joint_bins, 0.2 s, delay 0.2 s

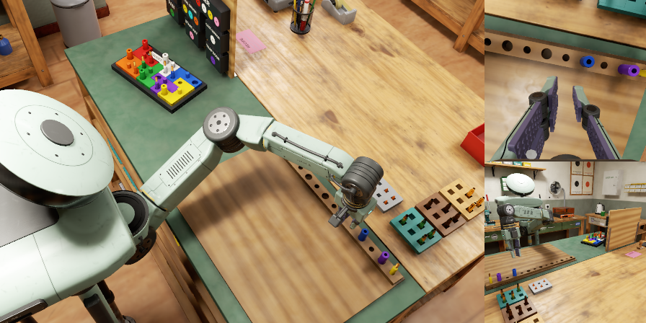R joints -17 117 81 82 -104 -101 -81, 741 -239 1025, 18 5 -98, 24 -97 -1, 20. Torso joints 594. Base. Camera 163 -593 2079, 33 49 -81, 86 -50 4

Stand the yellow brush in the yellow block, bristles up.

149 127 135 104 132 127 133 42 128 128 128 128
